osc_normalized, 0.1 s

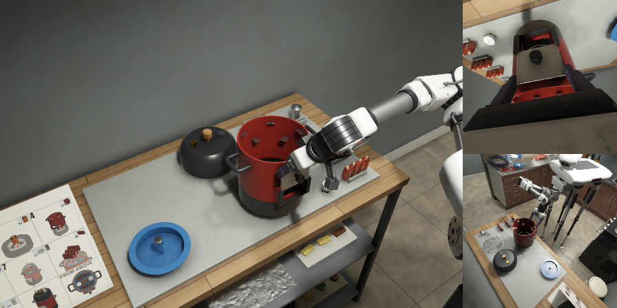R 592 238 239, 52 14 -84, -26 96 0, 93. Base. Camera -70 582 956, 71 -18 -68, -28 -96 -3

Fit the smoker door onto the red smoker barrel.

[0.005, 0.004, -0.055, 0.000, 0.000, 0.000, -0.52, 0.000, 0.000, 0.000]
